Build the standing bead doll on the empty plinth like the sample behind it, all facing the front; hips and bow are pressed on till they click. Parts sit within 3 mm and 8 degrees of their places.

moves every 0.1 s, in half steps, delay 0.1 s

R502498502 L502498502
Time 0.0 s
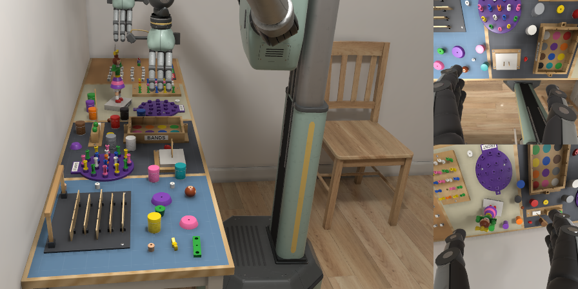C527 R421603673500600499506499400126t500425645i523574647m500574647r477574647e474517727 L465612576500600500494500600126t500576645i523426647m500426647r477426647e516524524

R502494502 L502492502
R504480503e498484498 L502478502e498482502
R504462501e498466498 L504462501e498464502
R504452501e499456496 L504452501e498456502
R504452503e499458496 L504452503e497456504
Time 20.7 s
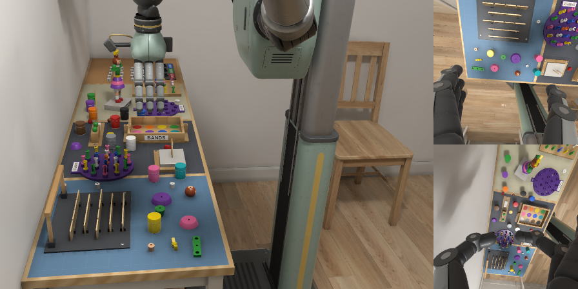C527 R393569647502600501591498541026t500477629i523602629m500521631r477602629e466500661 L465599506500600500485500599126t500576645i523426647m500426647r477426647e520510459

hold
hold
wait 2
R508516503
R512538504
R514560504e500520544
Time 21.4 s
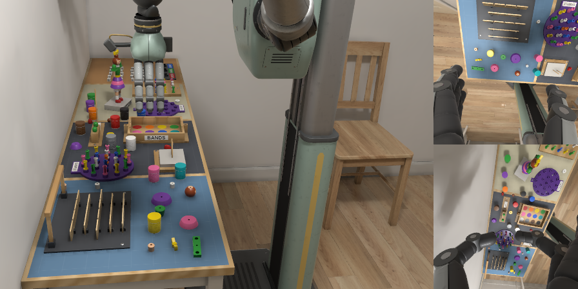C527 R394573647502600501591498541026t500477629i523602629m500521631r477602629e466501665 L465599506500600500485500599126t500576645i523426647m500426647r477426647e520510459

R516578504e497526548
R516588502
R514592502498500502500
R512594502
R510594501
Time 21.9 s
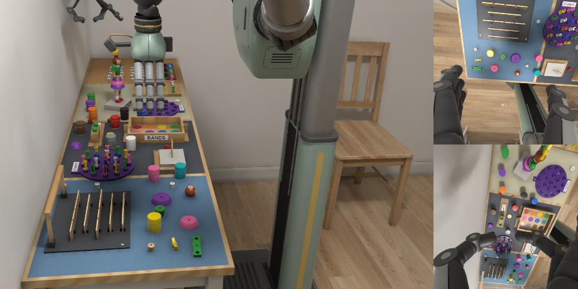C527 R397595648501600500591499541026t500477629i523602629m500521631r477602629e464510678 L465599506500600500485500599126t500576645i523426647m500426647r477426647e520510459

R508594501e473556521
R506594501e471568522
R504594501e471570518
R502594500500502500500e472570510
R498594500e473570504
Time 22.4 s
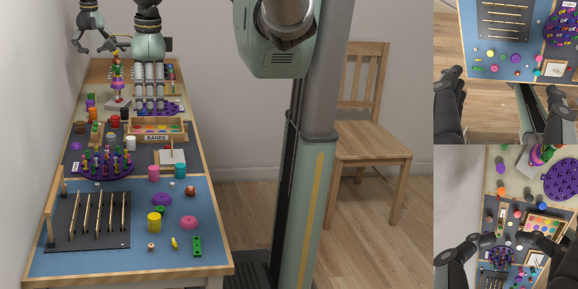C527 R398621648501600500591499541026t500477629i523602629m500521631r477602629e457527683 L465599506500600500485500599126t500576645i523426647m500426647r477426647e520510459

R498594500e475572503
R496594499e476568495
R492594499e478564487
R490594499e480572487
R490590497e480568481
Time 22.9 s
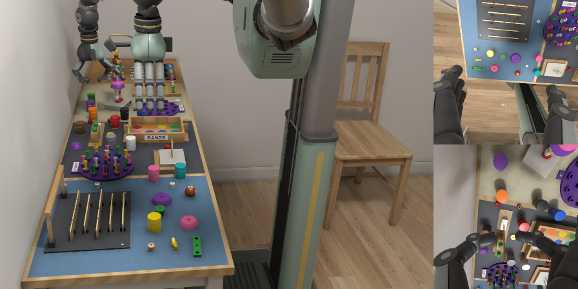C527 R395648648502600501592498540026t500477629i523602629m500521631r477602629e451546682 L465599506500600500485500599126t500576645i523426647m500426647r477426647e520510459

R490588499
R488580498
R490558499
R492538499
R496516499
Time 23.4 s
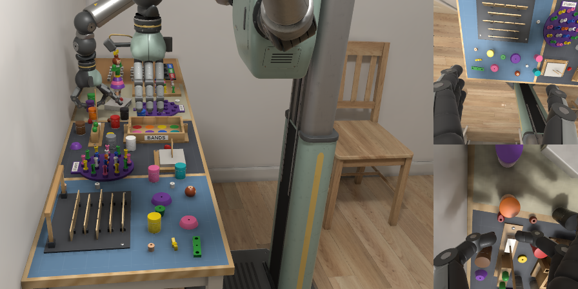C527 R392670647502600501592498540026t500477629i523602629m500521631r477602629e447558676 L465599506500600500485500599126t500576645i523426647m500426647r477426647e520510459

hold
hold
hold
R500514498498502500500
R500532498
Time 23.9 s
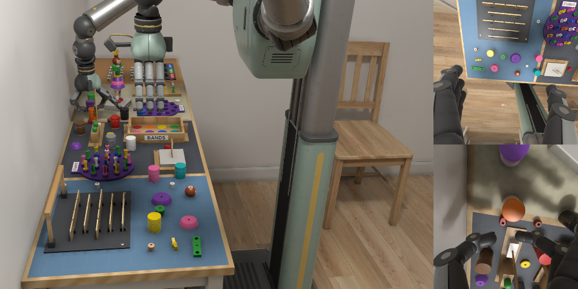C527 R391671647501600500592499540026t500477629i523602629m500521631r477602629e447560675 L465599506500600500485500599126t500576645i523426647m500426647r477426647e520510459

R502544498
R502544500
R504538501
R504526501
R502512500
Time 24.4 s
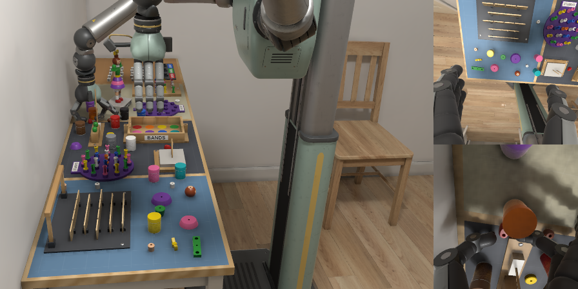C527 R391682647502600500592498539026t500477629i523602629m500521631r477602629e446567672 L465599506500600500485500599126t500576645i523426647m500426647r477426647e520510459

hold
hold
hold
R504502503t500503501m500496500
R506502503t500504501m500495500
hold
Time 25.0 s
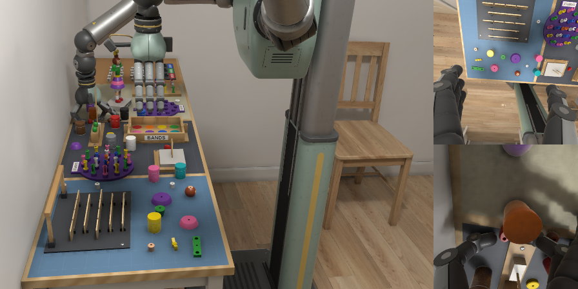C527 R391683647501600500592499539020t500480629i523602629m500518631r477602629e446567672 L465599506500600500485500599126t500576645i523426647m500426647r477426647e520510459

Rt500504500m500495500
Rm500495500
hold
Rt500503500
Rt500499501m500499500
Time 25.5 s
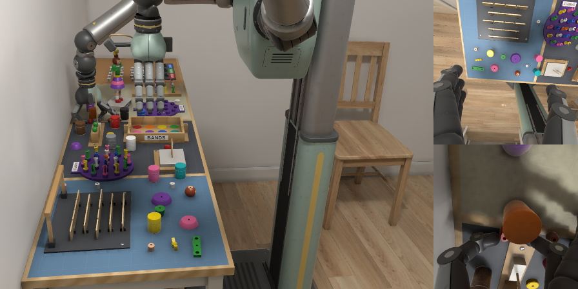C527 R391683647501600500592499539013t500483628i523602629m500513631r477602629e447567672 L465599506500600500485500599126t500576645i523426647m500426647r477426647e520510459

Rt500500499i500499501m500497498r500499501
Rt500502499i500496503m500494497r500496503
Ri500494505r500494505
Rt500503499i500494505r500494505
R506498503i500494505m500495498r500494505
R504482503i500494505r500494505
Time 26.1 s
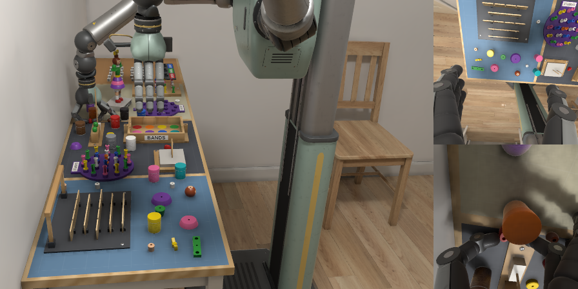C527 R391683647502600500592499539011t500483628i523598633m500512629r477598633e447567672 L465599506500600500485500599126t500576645i523426647m500426647r477426647e520510459

R502458502t500504499i500493505r500493505
R502428502t500503499i500493504m500497499r500493504
R502402500t500502500i500493504m500498500r500493504
R502384500i500496503r500496503
R504380499500502500500i500499501r500499501
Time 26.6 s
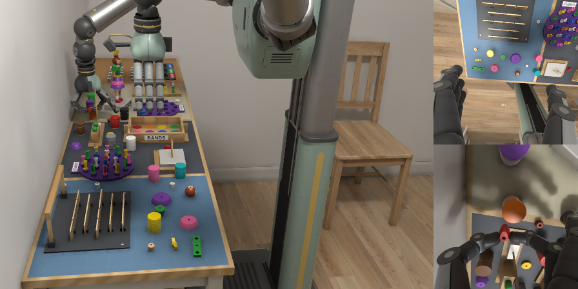C527 R391662647501600500592499539008t500484628i523588640m500510630r477587640e449554679 L465599506500600500485500599126t500576645i523426647m500426647r477426647e520510459

R512392489500510498500t500502501i500514490m500502501r500514490e509438507
R525410477502522498500i500515489r500515489
R534440470502530500500
R525472481
hold
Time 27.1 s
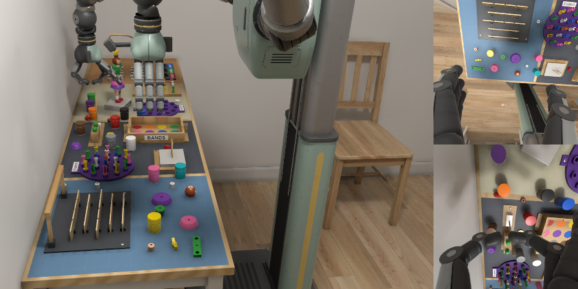C527 R397642642501600500597499524008t500486629i523602630m500512631r477601630e452543683 L465599506500600500485500599126t500576645i523426647m500426647r477426647e520510459

hold
R502500500500500500500
hold
hold
R501506506502496500500t500498500m500503500
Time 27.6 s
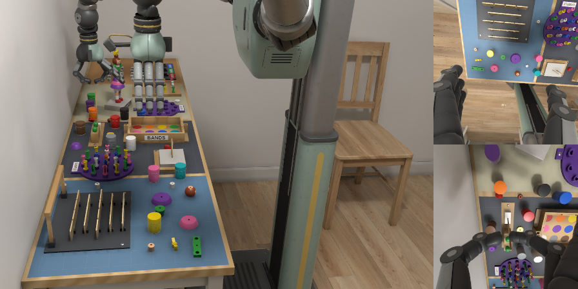C527 R397642642501600500597499523008t500486629i523602629m500512631r477602629e452543683 L465599506500600500485500599126t500576645i523426647m500426647r477426647e520510459

R498518514504492499500t500494500m500506500
R495530520508488499500t500491500m500509500
R493536521510484499500t500489500m500511500
R491544525510482499500t500488500m500512500
R492548529512480500500
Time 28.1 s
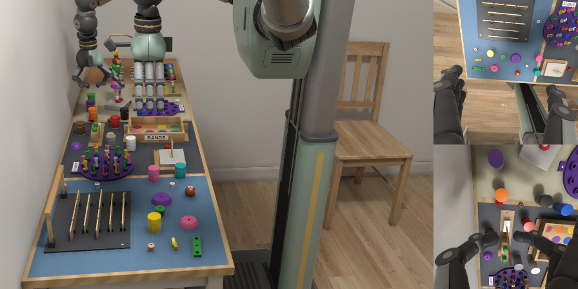C527 R395651647502600508594496535029t500476629i523602629m500523631r477602629e449547679 L465599506500600500485500599126t500576645i523426647m500426647r477426647e520510459

R494550531514480502500
R492548529512480502500
R493540525510482501500t500498501
R495534520510486501500t500499500
R498526516508488501500e495526493
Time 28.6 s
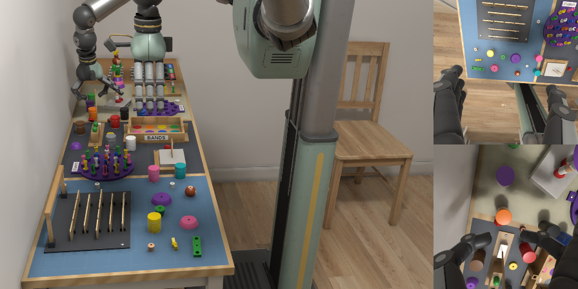C527 R392663655499598519586491550041t500470629i523602629m500528631r477602629e447553674 L465599506500600500485500599126t500576645i523426647m500426647r477426647e520510459

R498520512506492503500
R501510508502496502500
hold
R502498502500500500500
hold
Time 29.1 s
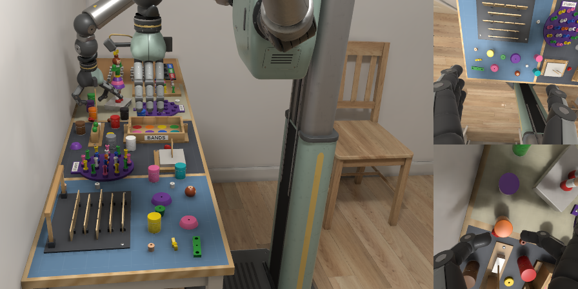C527 R392666657497598521584491553041t500470629i523602629m500529631r477602629e447556674 L465599506500600500485500599126t500576645i523426647m500426647r477426647e520511459

hold
R504514501
R504530501
R504542501
R502542498
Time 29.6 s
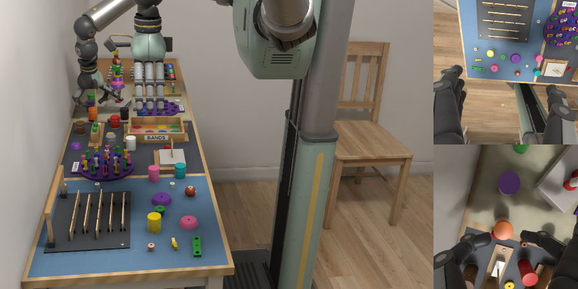C527 R392671657498598521584491553041t500470629i523602629m500529631r477602629e446559673 L465599506500600500485500599126t500576645i523426647m500426647r477426647e520511459

R502536498e496540487
R502524500e499534494
R504512503e499518496
R502504500500500500500e499512494
Re497506492
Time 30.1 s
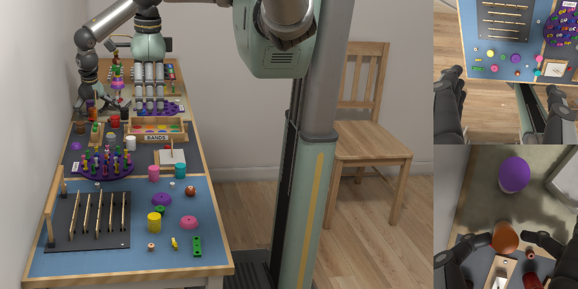C527 R392678657498598521584490553041t500470629i523602629m500529631r477602629e446566672 L465599506500600500485500599126t500576645i523426647m500426647r477426647e520510459

R502498500
Rt500502500m500498500
R502496502t500506500m500495500
hold
R502496502m500495500
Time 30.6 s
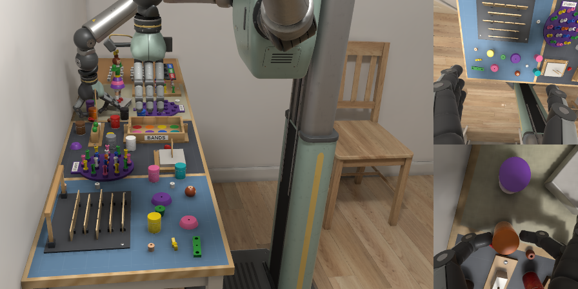C527 R392678657498598521584490553032t500474629i523602629m500525631r477602629e446565672 L465599506500600500485500599126t500576645i523426647m500426647r477426647e520510459

Rm500495500
Rt500502500m500495500
Rt500498500m500499500
Rt500499499i500498502m500497498r500498502
Rt500500499i500494505m500496498r500494505
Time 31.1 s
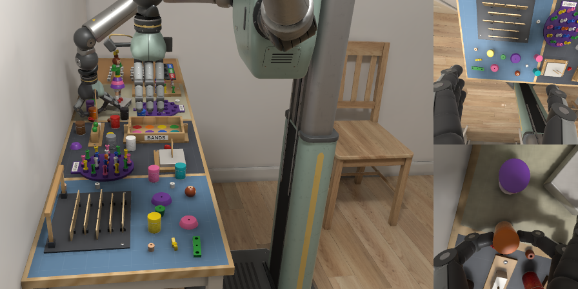C527 R392678657498598521584490553030t500474629i523602629m500522631r477602629e446565672 L465599506500600500485500599126t500576645i523426647m500426647r477426647e520510459

Rt500503499m500495498
Ri500494505r500494505
Ri500494505r500494505
Ri500494505r500493505
R502498502500502500500i500496503r500496503
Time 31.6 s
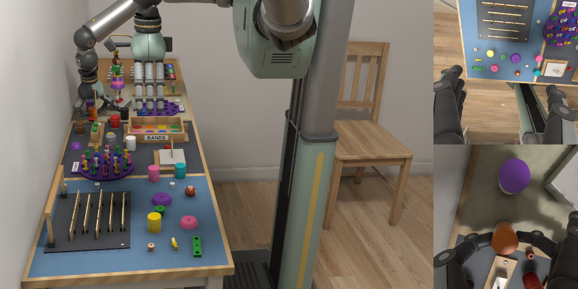C527 R392678657498598521584490553028t500475629i523594636m500521630r477594637e446565672 L465599506500600500485500599126t500576645i523426647m500426647r477426647e520510459

R501498510500506500500t500503499i500499500r500499500
R500498518500512500500r500499500
R498498526500516500500
R498498530500518500500r500496503
R498498528500516500500
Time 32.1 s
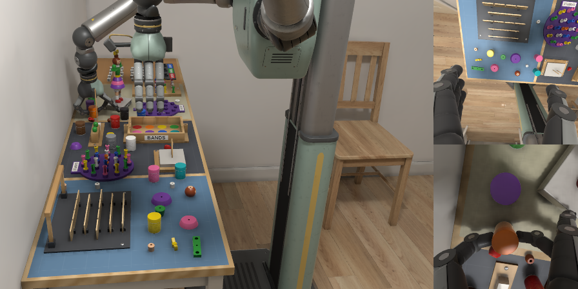C527 R391678663501598521591490541028t500475629i523589640m500521630r477590639e447566673 L465599506500600500485500599126t500576645i523426647m500426647r477426647e520510459

R499498520500512500500
R503498508500506500500
Rr500501499
hold
R502498500
Rt500502499i500504497m500497499r500500499
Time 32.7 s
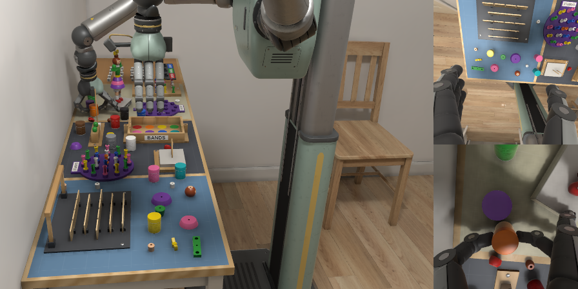C527 R391678665502598521592490538028t500475629i523589640m500521630r477589640e447567673 L465599506500600500485500599126t500576645i523426647m500426647r477426647e520510459

R502498500500502500500t500501500i500501499m500499500r500499501
Rt500499500i500501500m500501500
hold
Rt500498500m500501500
hold
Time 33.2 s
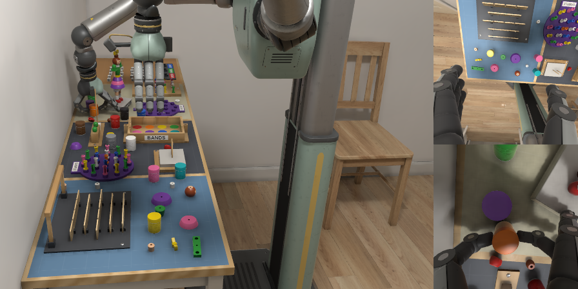C527 R391678665502598521592490537030t500474629i523588640m500522631r477588640e447567673 L465599506500600500485500599126t500576645i523426647m500426647r477426647e520510459

Rt500496500m500503499
Rt500494501i500505497m500507500r500505497
Rt500495500i500509494r500509493
Rt500497500i500510493
Ri500507494r500505496
